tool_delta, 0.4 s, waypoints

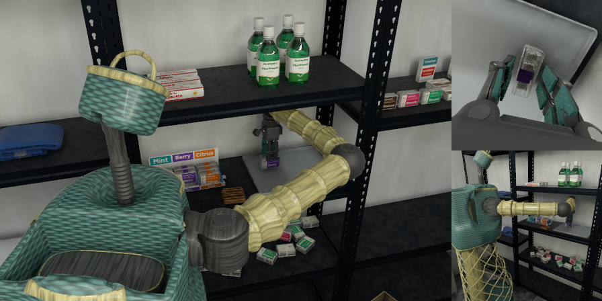R 164 974 1566, 0 100 -1, -23 1 97, 48. Base. Camera 1046, -1 52 85, 100 3 0

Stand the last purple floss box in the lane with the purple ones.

R500500504499500501500 B500500500
